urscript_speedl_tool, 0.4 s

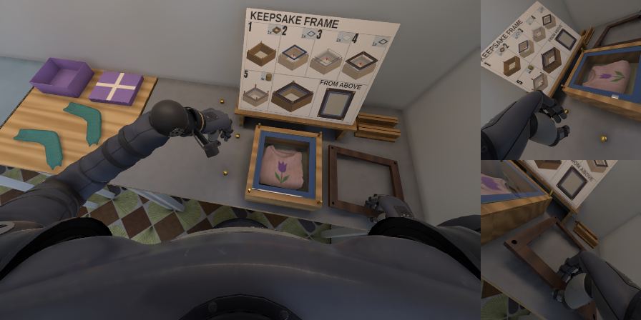R 426 644 102, 1 100 5, 11 -5 99, 22, tips 15 29 124, 20 66 126, 4 65 125, -12 60 121, -28 60 110. L -58 514 297, 0 100 0, -71 0 -71, 12, tips 15 -33 125, 21 -60 126, 4 -60 125, -13 -61 121, -27 -63 109. Base. Head 0 66. Camera 1467, 0 91 41, 100 0 0

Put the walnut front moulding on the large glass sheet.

speedl(in_tool([0.000, -0.002, 0.036, 0.06, 0.01, 0.00]), a=5) # right
rq_move(238) # right
set_thumb([0.000, 0.000, 0.000]) # right
set_index([0.000, 0.000, 0.000]) # right
set_middle([0.000, 0.000, 0.000]) # right
set_ring([0.001, 0.004, 0.002]) # right
set_little([0.000, 0.000, 0.000]) # right
speedl(in_tool([0.000, 0.000, 0.000, 0.00, 0.00, 0.00]), a=5) # left
rq_move(224) # left
set_thumb([0.000, 0.000, 0.000]) # left
set_index([0.000, 0.000, 0.000]) # left
set_middle([0.000, 0.000, 0.000]) # left
set_ring([0.000, 0.000, 0.000]) # left
set_little([0.000, 0.000, 0.000]) # left
set_base([0.000, 0.000, 0.000])
set_head([0.00, 0.00])
